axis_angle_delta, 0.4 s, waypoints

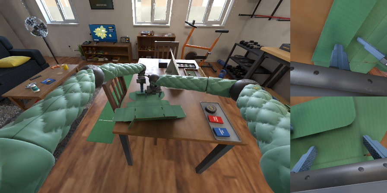R 876 -72 17, 24 1 -97, 6 -100 0, 110. L 936 26 27, -48 -2 -88, -83 -29 47, 0. Base. Head 0 40. Camera 150 -3 637, 76 0 -65, 0 -100 0

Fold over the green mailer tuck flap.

right position: 0.1 0.0 -0.6; rotation: -0.21 0.01 -0.98 0.8; gripper: 11.0
left position: 4.0 1.6 6.1; rotation: 0.33 -0.61 0.72 18.2
base: 0.0 -0.1 0.0
